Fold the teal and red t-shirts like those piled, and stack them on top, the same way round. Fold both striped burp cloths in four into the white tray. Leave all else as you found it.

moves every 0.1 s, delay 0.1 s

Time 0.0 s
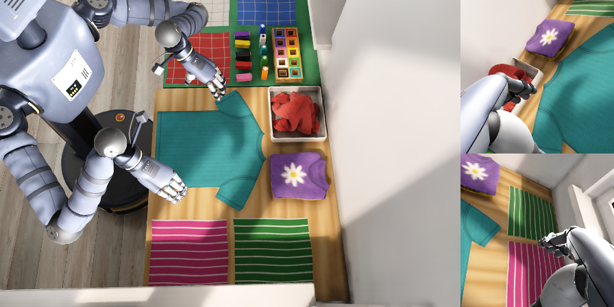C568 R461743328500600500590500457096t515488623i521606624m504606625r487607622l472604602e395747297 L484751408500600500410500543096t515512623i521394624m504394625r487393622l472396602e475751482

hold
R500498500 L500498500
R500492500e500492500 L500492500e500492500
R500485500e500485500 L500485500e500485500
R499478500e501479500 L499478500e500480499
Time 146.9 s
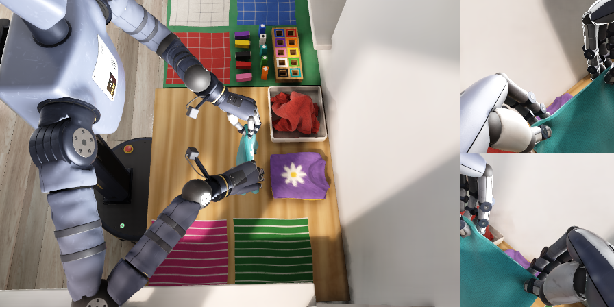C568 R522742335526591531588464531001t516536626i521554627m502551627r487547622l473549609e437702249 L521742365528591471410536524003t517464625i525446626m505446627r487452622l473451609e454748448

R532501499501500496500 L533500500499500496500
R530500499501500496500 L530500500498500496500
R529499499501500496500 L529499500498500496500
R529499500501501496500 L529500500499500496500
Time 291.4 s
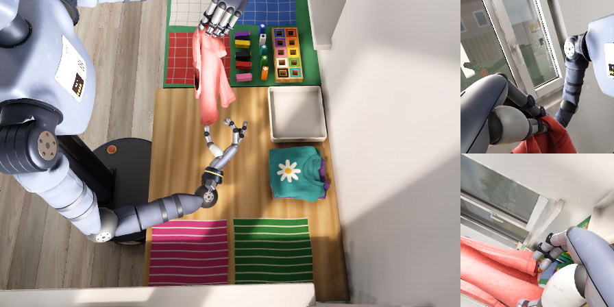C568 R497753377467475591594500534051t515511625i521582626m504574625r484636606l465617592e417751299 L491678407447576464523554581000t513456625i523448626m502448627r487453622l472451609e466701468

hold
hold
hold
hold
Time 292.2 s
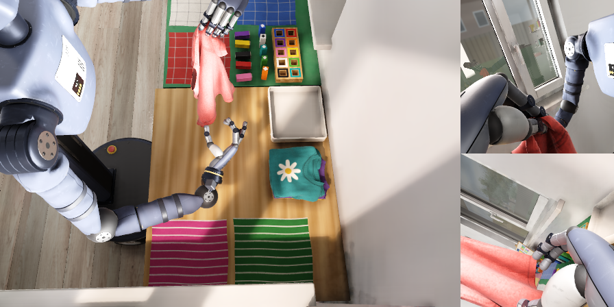C568 R497753377467475591594500534051t515511625i521582626m504574625r484636606l465619590e417751299 L491678407447576464523554581000t513456625i523448626m502448627r487453622l472451609e466701468

hold
hold
hold
hold
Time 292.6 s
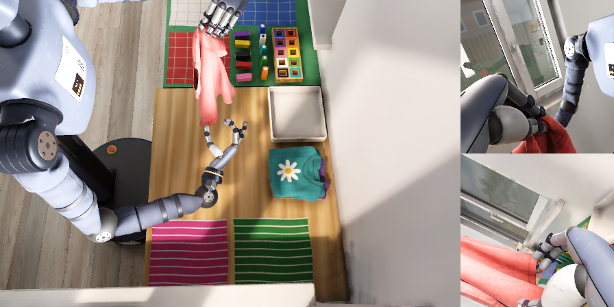C568 R497753377467475591594500534051t515511625i521582626m504574625r484636606l465619590e417751299 L491678407447576464523554581000t513456625i523448626m502448627r487453622l472451609e466701468

hold
hold
hold
hold
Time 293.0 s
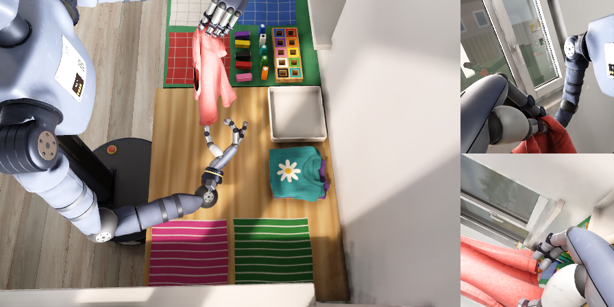C568 R497753377467475591594500534051t515511625i521582626m504574625r484636606l465619590e417751299 L491678407447576464523554581000t513456625i523448626m502448627r487453622l472451609e466701468

hold
hold
hold
hold
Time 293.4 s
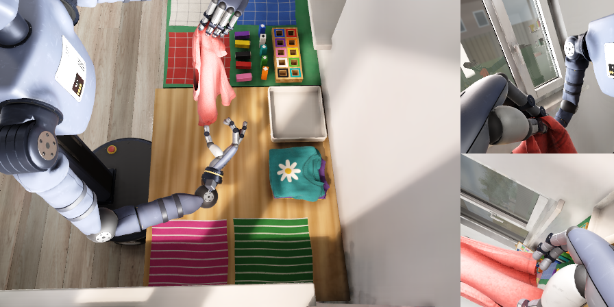C568 R497753377467475591594500534051t515511625i521582626m504574625r484636606l465619590e417751299 L491678407447576464523554581000t513456625i523448626m502448627r487453622l472451609e466701468

hold
hold
hold
hold
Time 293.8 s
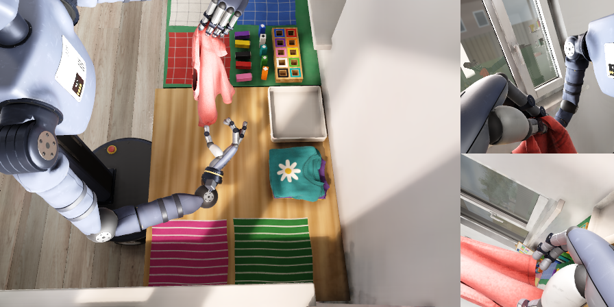C568 R497753377467475591594500534051t515511625i521582626m504574625r484636606l465619590e417751299 L491678407447576464523554581000t513456625i523448626m502448627r487453622l472451609e466701468

hold
hold
hold
hold
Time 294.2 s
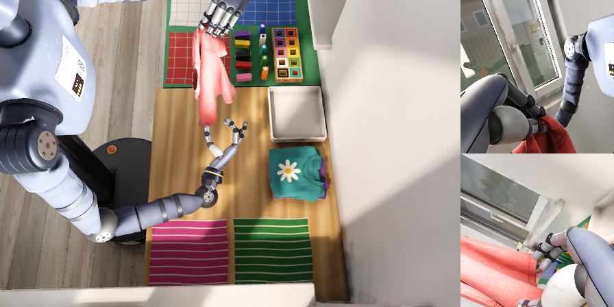C568 R497753377467475591594500534051t515511625i521582626m504574625r484636606l465619590e417751299 L491678407447576464523554581000t513456625i523448626m502448627r487453622l472451609e466701468

hold
hold
hold
hold
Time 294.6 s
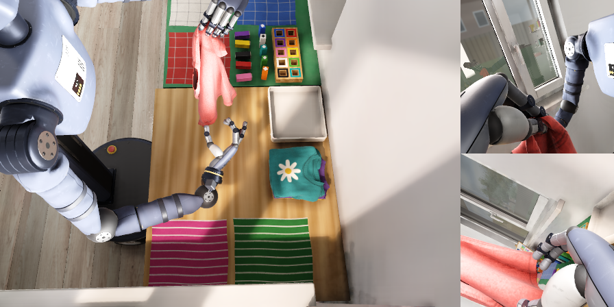C568 R497753377467475591594500534051t515511625i521582626m504574625r484636606l465619590e417751299 L491678407447576464523554581000t513456625i523448626m502448627r487453622l472451609e466701468

hold
hold
hold
hold
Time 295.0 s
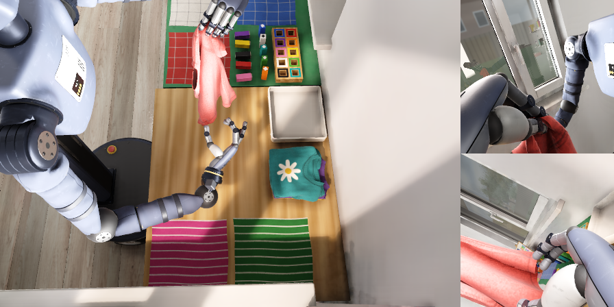C568 R497753377467475591594500534051t515511625i521582626m504574625r484636606l465619590e417751299 L491678407447576464523554581000t513456625i523448626m502448627r487453622l472451609e466701468

hold
R486504500501504500500t500505500i500496500r503474514l504491508
R472508499501509500500t500506500r504459516l508477516e461506497
R466509499501511500500t500506500i500495500
R469506499501510500500t500506500i500495500r501482502
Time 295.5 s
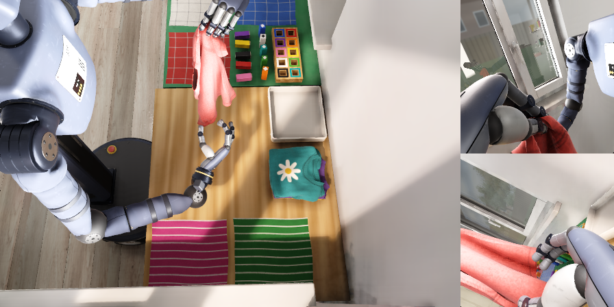C568 R490755377475474593597500526045t515516625i521579626m504574625r487603621l470604603e409753298 L491678407447576463523555581000t513456625i523448626m502448627r487453622l472451609e466701468

R474505500501510500500t500504500i500498500m500499500r500486500l501491504
R478504501501511500500t501509498i500496499m500497499r500481500l500486503
R481503501501511500500t500499500m500499500r500496500l500498501
R483502502501509500500t500504499i500494499m500499500r500494500l500496500
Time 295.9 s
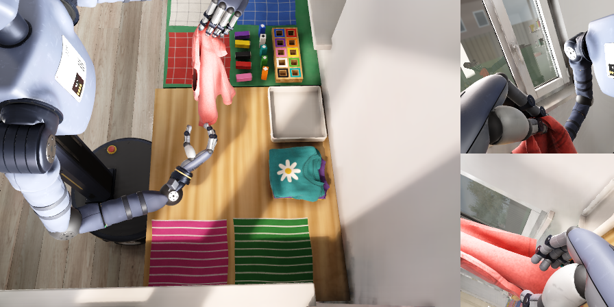C568 R480757377490473596599500510034t516523624i521574625m504572625r487581622l472587609e390754301 L491678407447576463523554581000t513456625i523448626m502448627r487453622l472451609e466701468

R486500509500506500500t499497501i500500501m500502501r500492500l500491500
R489498517
R492497522i500502500r500495500
R495497525t500499500l500496500e500502509
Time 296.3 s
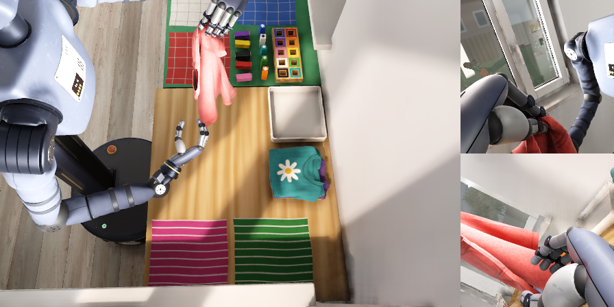C568 R474757381497473596600500503037t515521625i521573626m504573626r487574622l472579609e380754306 L490678407447576464523554581000t513456625i523448626m502448627r487453622l472451609e466701468

R497496522
R499496517
R501497514
R503497512
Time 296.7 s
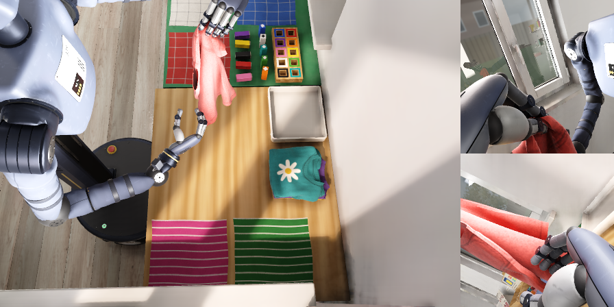C568 R473756390497473596600500503037t515520625i521573625m504574626r487574622l472576609e380754310 L491678407447576464523554581000t513456625i523448626m502448627r487453622l472451609e466701468

R505496510
R506496508
R504498504
hold
